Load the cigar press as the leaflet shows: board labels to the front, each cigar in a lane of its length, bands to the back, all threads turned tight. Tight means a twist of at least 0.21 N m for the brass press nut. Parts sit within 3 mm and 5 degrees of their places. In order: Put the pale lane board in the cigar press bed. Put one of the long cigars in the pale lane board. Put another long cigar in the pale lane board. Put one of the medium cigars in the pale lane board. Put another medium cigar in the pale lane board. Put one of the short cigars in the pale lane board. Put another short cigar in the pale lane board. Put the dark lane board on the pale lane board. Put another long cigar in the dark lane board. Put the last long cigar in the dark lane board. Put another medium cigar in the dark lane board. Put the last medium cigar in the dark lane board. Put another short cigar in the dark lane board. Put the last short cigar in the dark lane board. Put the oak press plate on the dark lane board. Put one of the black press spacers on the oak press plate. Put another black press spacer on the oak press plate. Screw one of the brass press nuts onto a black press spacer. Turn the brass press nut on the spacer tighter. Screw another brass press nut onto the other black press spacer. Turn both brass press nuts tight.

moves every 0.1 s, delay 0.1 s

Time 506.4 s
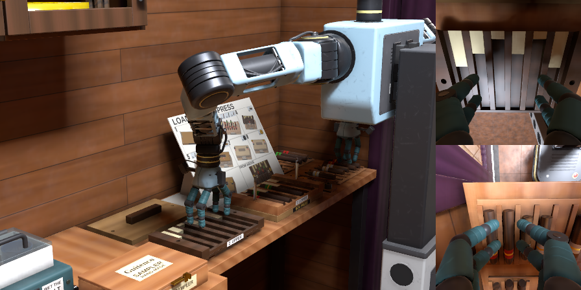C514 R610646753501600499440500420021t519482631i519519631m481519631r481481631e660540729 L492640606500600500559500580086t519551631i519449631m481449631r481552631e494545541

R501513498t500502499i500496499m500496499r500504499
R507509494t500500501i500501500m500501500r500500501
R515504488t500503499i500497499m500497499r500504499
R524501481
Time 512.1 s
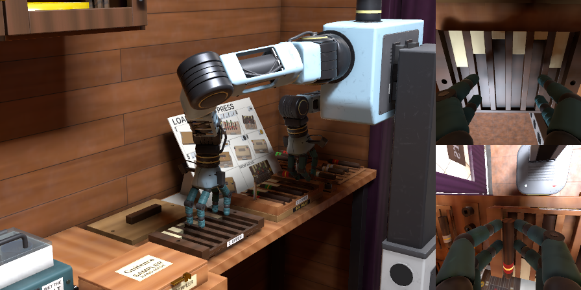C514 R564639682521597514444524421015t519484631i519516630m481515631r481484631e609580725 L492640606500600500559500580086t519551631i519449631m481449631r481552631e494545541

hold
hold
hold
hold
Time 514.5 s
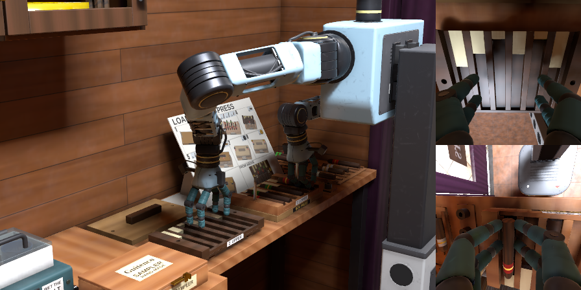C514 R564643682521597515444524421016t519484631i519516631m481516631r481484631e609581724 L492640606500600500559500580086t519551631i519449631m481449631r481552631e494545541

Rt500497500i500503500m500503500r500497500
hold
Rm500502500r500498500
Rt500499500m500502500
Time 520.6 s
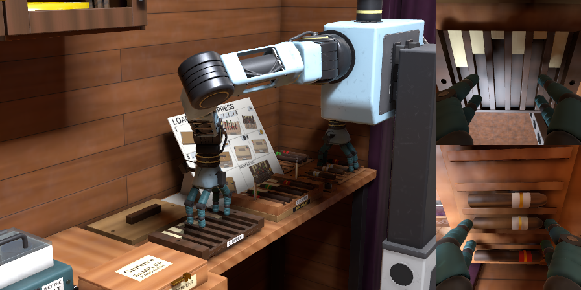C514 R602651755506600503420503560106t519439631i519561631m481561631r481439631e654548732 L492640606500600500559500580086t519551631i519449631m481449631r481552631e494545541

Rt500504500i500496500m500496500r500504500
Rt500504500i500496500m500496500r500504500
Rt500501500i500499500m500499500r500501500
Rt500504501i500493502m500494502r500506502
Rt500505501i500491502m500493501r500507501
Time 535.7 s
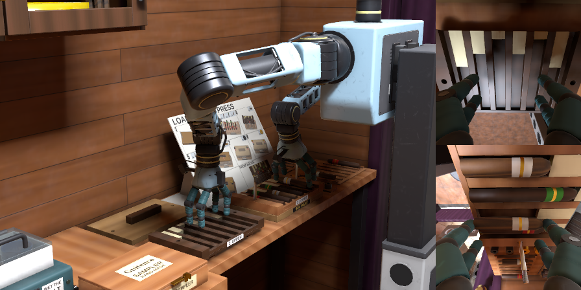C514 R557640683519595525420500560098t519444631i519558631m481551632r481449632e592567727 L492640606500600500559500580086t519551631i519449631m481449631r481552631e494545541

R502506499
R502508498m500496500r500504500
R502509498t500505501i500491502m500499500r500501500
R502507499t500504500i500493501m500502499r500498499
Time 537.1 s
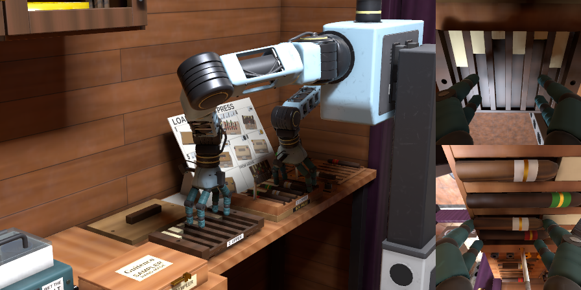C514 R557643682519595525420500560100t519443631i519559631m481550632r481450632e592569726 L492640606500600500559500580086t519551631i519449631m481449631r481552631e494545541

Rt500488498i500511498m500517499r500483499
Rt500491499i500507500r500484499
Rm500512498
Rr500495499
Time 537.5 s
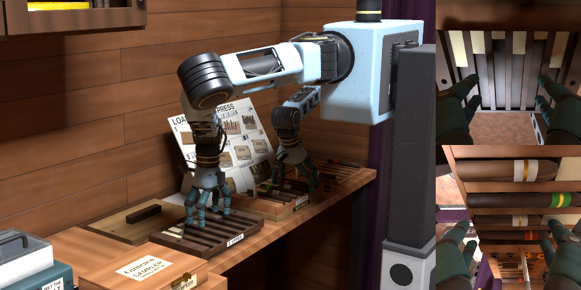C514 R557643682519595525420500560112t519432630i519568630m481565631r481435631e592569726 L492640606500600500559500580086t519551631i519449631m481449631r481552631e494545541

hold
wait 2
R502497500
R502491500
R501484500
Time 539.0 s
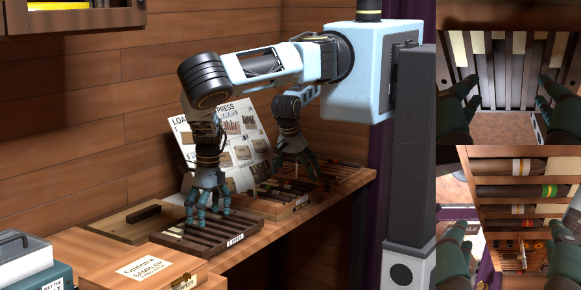C514 R557635682519595524420500560112t519432630i519568631m481568630r481432630e592565728 L492640606500600500559500580086t519551631i519449631m481449631r481552631e494545541

L502526500
L502523500
L502514500
L501506500
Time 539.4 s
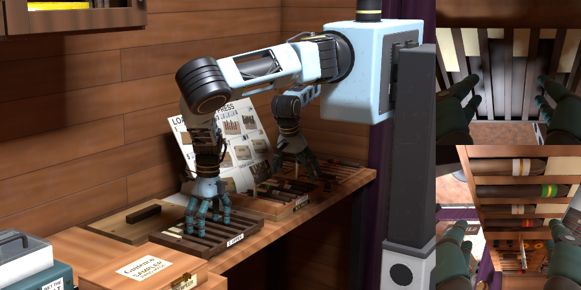C514 R557635682519595525420500560112t519432630i519568631m481568630r481432630e592565728 L492648606500600500559500581086t519551631i519449631m481449631r481552631e492548544

hold
hold
hold
hold
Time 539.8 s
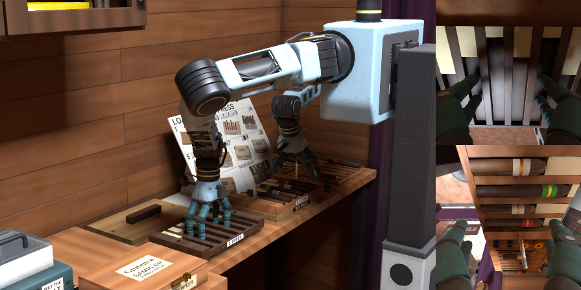C514 R557635682519595525420500560112t519432630i519568631m481568630r481432630e592565728 L492649606500600500559500580086t519551631i519449631m481449631r481552631e492549544

R503484502499497500500t500512501i500486501m500489501r500513501 Lt500494500i500505500m500505500r500495500
R505469505498493500500
R510464512496487499500t500513500i500488500m500486501r500512500 Lt500494500m500505500r500494500
R515471518494481498500t500512500i500490499m500488500r500510499 Lt500499500i500505500m500505500r500494500
R520482524493478497500t500512500i500490499m500488500r500511499 Li500505500m500501500r500494500
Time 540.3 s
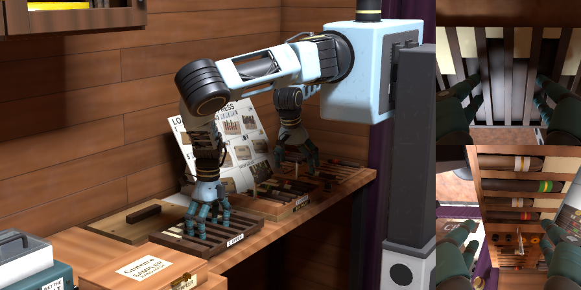C514 R558626685517596523415502552092t519446631i519554632m481555631r481446631e596559732 L492649606500600500559500580078t519547631i519452631m481452631r481548631e492549544

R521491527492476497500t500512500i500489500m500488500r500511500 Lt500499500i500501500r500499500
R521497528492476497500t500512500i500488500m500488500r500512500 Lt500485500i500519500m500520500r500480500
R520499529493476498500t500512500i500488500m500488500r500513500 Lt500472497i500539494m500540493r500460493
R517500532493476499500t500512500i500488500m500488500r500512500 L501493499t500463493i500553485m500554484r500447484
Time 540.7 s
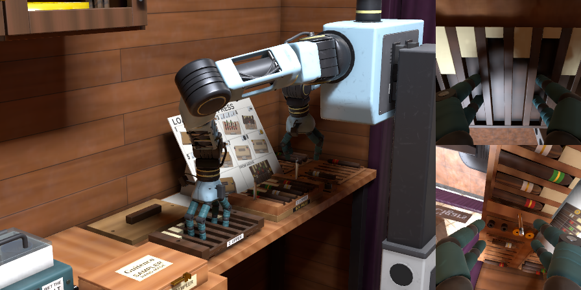C514 R564623693514597519404508526064t519462631i519541631m481541631r481459631e610554738 L492649606500600500559500580075t519545631i519454631m481454631r481545631e492549544

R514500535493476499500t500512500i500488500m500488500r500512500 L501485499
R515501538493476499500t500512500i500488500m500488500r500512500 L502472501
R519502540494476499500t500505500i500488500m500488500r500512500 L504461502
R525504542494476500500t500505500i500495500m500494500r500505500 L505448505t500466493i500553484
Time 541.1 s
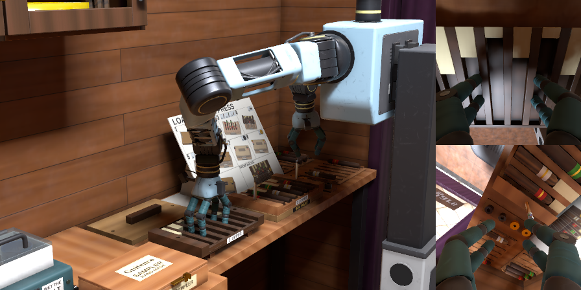C514 R569623705510599514401511498035t519476631i519528631m481527631r481473631e626549739 L492644606500600500559500580065t519540631i519458631m481458631r481540631e494546541

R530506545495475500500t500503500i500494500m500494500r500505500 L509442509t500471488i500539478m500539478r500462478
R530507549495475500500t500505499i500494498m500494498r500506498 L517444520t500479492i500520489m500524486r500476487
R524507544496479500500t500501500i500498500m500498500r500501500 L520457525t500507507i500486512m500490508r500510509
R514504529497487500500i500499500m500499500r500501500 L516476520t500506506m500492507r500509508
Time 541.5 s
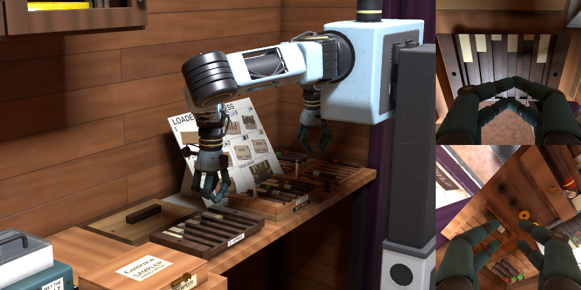C514 R578625720507599509405510470023t519481631i519520631m481520631r481480630e644546736 L495626610499600500559500581000t519509626i519500621m481495624r481505624e495543539

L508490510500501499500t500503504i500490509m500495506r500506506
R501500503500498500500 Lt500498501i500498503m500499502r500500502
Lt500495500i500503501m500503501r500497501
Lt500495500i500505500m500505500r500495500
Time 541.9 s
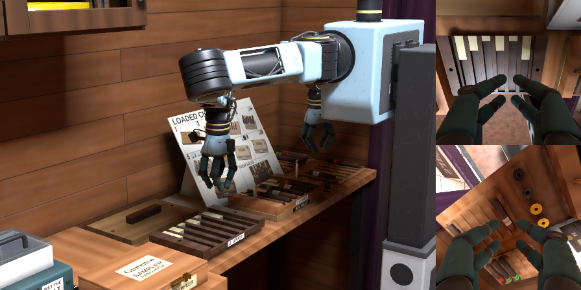C514 R579626726506599508408509462024t519480631i519520631m481520631r481480631e646545736 L498622614500600500560500580006t519513631i519491631m481489631r481511631e493542541

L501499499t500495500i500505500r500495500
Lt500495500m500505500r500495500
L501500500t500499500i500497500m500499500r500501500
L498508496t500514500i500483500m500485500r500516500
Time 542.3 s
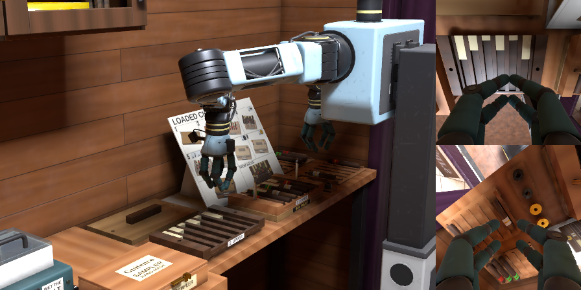C514 R580626725506599508408509462024t519480631i519520631m481520631r481480631e646545736 L498622614500600500560500580000t519508631i519494632m481493631r481507632e493542541

L495519491t500524500i500472500m500473500r500527500
L491531486t500535500i500464500m500464500r500536500
L489539482500499500500t500531499i500468499m500468499r500532499
L488540482t500520499
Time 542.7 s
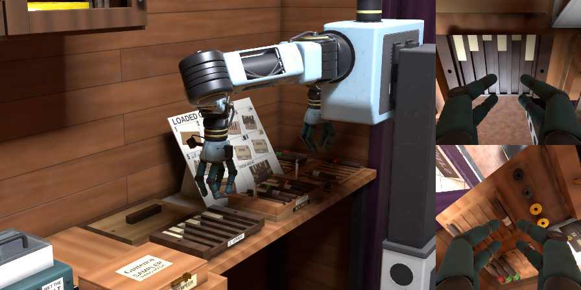C514 R579626725506599508408509462024t519480631i519520631m481520631r481480631e646545736 L496628611500600500560500580056t519537632i519464632m481464632r481535632e494544540

L490536484
L493525489
L497513493500500501500
hold
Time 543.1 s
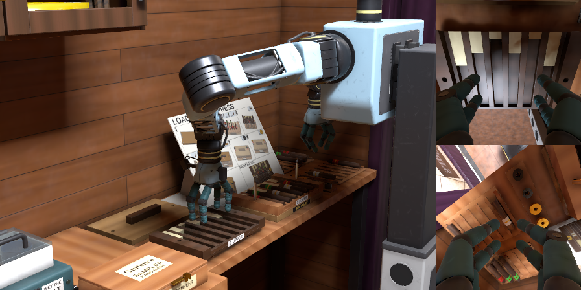C514 R579626725506599508408509462024t519480631i519520631m481520631r481480631e646545736 L493640606501600500559500581085t519551631i519449631m481449631r481550631e494547540

hold
hold
L500511500
L500522500
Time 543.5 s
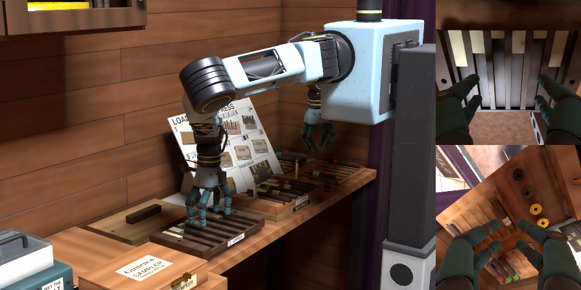C514 R579626725506599508408509462024t519480631i519520631m481520631r481480631e646545736 L493640606500600500559500581085t519551631i519449631m481449631r481551631e494547540

L500527499
L500523499
L501514499
hold
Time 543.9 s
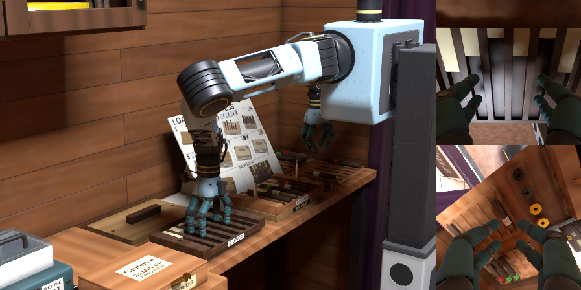C514 R579626725506599508408509462024t519480631i519520631m481520631r481480631e646545736 L492648606500600500559500581085t519551631i519449631m481449631r481551631e493550543

hold
hold
hold
R505501513499493500500 Lt500495500i500505500m500506500r500495500
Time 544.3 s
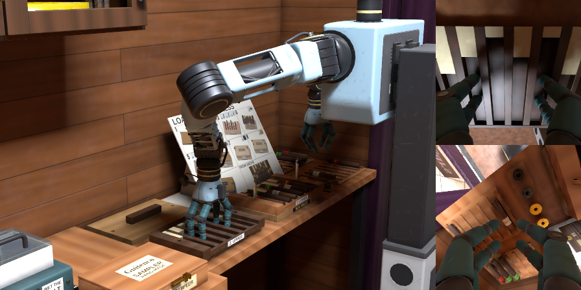C514 R579626725506599508408509462024t519480631i519520631m481520631r481480631e646545736 L492649606500600500559500581085t519551631i519449631m481449631r481551631e493550543

R510503526497485501500
R515505537496479501500 Lt500495500i500505500m500506500r500495500
R516505542495476502500 L501501500t500495500i500505500m500506500r500494500
R516506544496475502500 Lt500499500i500506500m500501500r500499500
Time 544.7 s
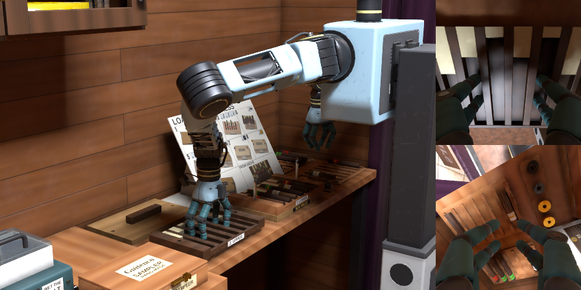C514 R583628736504600505417506445024t519480631i519520631m481520631r481480631e651544733 L492649606500600500559500581078t519547631i519452631m481453631r481547631e493550543

R512507546496476502500 Lt500487500i500519500m500520500r500481500
R501511551497479502500 Lt500474498i500539494m500540494r500461494
R488515556498482502500 L501500499t500464493i500553484m500554483r500447484
R474519557499487501500 L501494499m500553483
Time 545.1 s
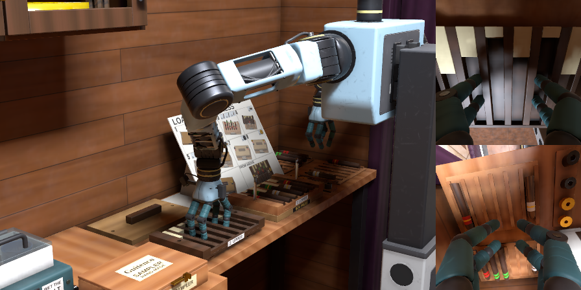C514 R584631752501600500433501426024t519480631i519520631m481520631r481480631e650544734 L493649606500600500559500580073t519544631i519454631m481455631r481545631e493550543

R464521556500492501500 L501486499
R459522552500495501500e440516515 L501473500m500553483r500449484
R460523547501497501500e437517511 L502461501
R466523537 L504448504
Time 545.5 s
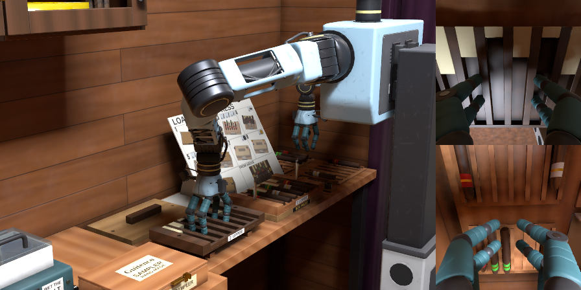C514 R571639770500600498440499420024t519480631i519520631m481520631r481480631e632549739 L493642606500600500559500581073t519544631i519454631m481455631r481544631e494548540

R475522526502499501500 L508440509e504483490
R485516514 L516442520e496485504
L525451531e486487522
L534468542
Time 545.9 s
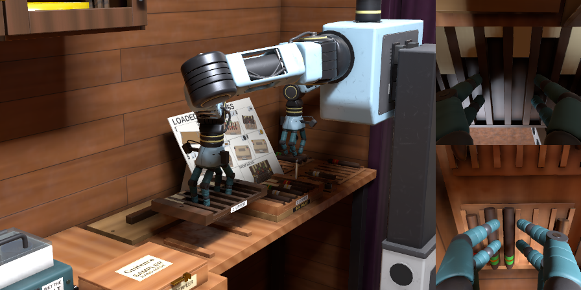C514 R565645777500600499440499420024t519480631i519520631m481520631r481480631e621554739 L496624612500600500559500581073t519544631i519454631m481455631r481544631e494543540

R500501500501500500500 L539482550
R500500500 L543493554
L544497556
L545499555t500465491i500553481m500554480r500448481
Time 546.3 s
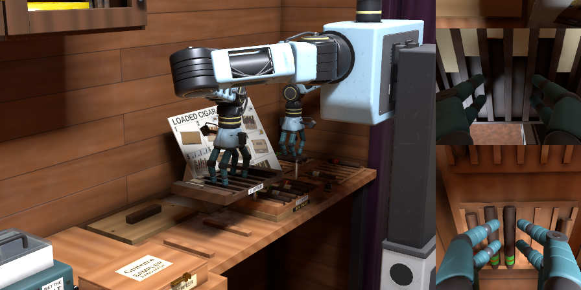C514 R564645777500600500440500420024t519480631i519520631m481520631r481480631e621554739 L509620629499600499559501581010t519517627i519491624m481492624r481509624e486543560

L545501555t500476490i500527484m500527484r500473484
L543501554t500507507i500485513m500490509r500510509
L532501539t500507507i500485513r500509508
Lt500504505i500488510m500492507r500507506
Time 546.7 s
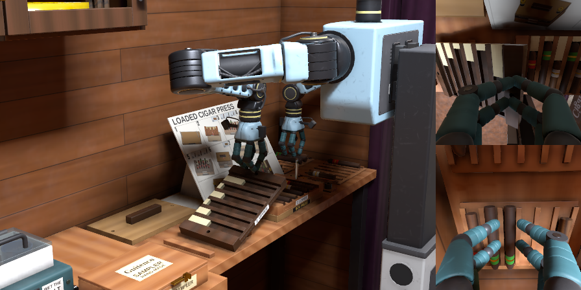C514 R565645777500600500440500420024t519480631i519520631m481520631r481480631e621554739 L522620647500600499559501581004t519514629i519494627m481491628r481510628e484546583

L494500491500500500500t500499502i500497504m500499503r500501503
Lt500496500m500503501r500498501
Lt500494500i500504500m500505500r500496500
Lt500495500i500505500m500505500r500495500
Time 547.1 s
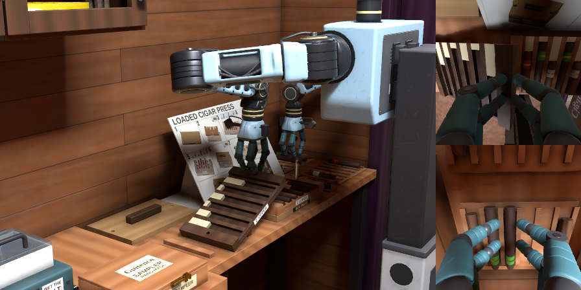C514 R564645777500600500440500420024t519480631i519520631m481520631r481480631e621554739 L521620645500600499559501581005t519512631i519491631m481490631r481511631e484546581

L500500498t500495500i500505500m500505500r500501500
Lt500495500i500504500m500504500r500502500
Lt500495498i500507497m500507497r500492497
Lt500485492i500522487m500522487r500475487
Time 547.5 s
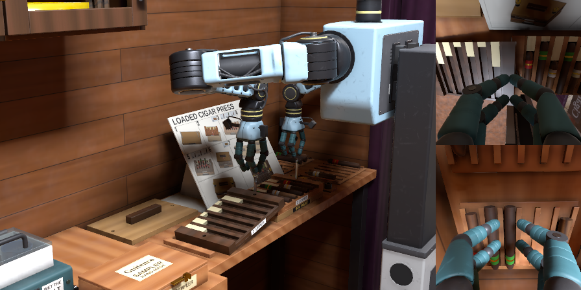C514 R565645777500600500440500420024t519480631i519520631m481520631r481480631e621554739 L521620645500600499559501581000t519507631i519494631m481495631r481510631e484546581

L496500491501500500500t500492495i500515491m500514492r500482492
L489502481502500499500t500515502i500489501m500488501r500509501
L481503468504500497500t500536502i500461502m500460502r500537502
L475505457505499496500t500540501i500454501m500454501r500545501
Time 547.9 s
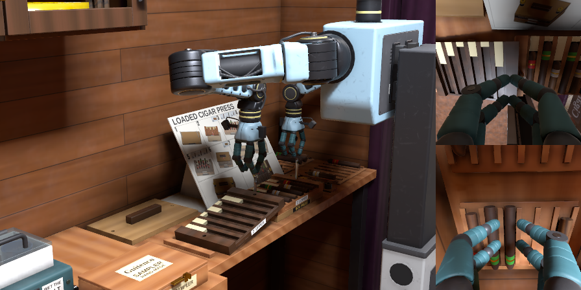C514 R565645777500600500440500420024t519480631i519520631m481520631r481480631e621554739 L518621640501600501559499581019t519521633i519485632m481485632r481516632e484546574

L471508450506499495500t500531498i500463499
L469512449507499495500t500515498i500481498r500518498
L474522454507499495500t500505499
L482533463506500495500m500498499
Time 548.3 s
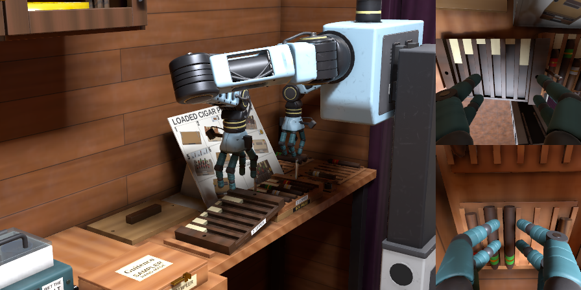C514 R564645777500600500440500420024t519480631i519520631m481520631r481480631e621554739 L508624625506599509558489581085t519551631i519450631m481450632r481550631e490546549

L490538474505500496500
L495536484504500497500
L499527491
hold
